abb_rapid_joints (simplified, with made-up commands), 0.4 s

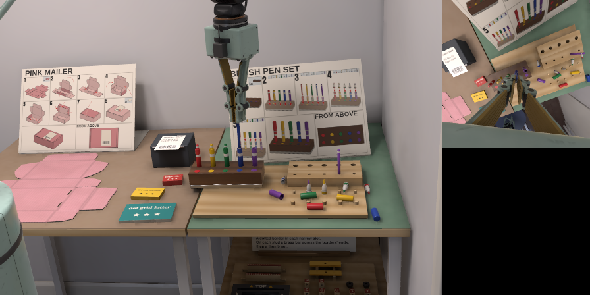R joints 30 48 94 0 38 0, 749 -422 994, -1 1 -100, -51 -86 0, 6. Torso joints 252. Base. Camera -761 -641 1519, 91 16 -38, 14 -99 -9
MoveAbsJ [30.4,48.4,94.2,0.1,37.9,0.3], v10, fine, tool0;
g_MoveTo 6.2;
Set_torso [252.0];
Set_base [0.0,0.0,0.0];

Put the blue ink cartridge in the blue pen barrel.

MoveAbsJ [30.4,49.1,94.2,0.1,37.2,0.3], v20, fine, tool0;
g_MoveTo 0.5;
Set_base [-0.1,0.0,0.0];
